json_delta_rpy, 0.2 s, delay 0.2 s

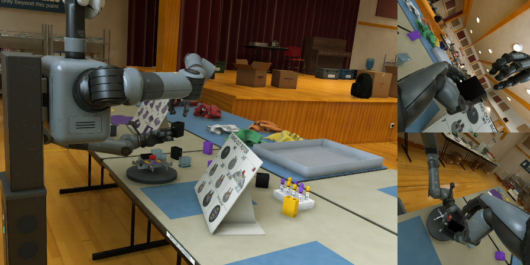R 536 190 1129, -2 -1 -100, -47 88 0, 45, tips 17 16 124, 26 78 124, 6 78 124, -13 40 67. L 532 212 1034, 46 -85 26, -88 -48 0, 52, tips 16 -13 123, 27 -81 125, 6 -81 125, -14 -43 57. Base. Camera -250 -1249 1425, 52 83 -23, 86 -51 8

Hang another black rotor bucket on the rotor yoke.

{"right": {"position": {"x": 0.2, "y": 0.8, "z": -0.6}}, "left": {"grip": 0.38}}
